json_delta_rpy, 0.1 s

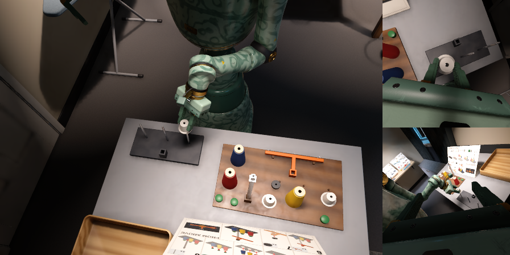R 401 -73 516, 7 91 -40, 96 -18 -23, 110. L 415 191 168, 49 -3 -87, -9 -100 -1, 33. Base. Camera 719 589 1020, -31 -38 -87, -64 76 -10

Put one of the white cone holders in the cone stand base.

{"left": {"position": {"x": 0.1, "y": 0.2, "z": -5.2}, "grip": 0.21}}
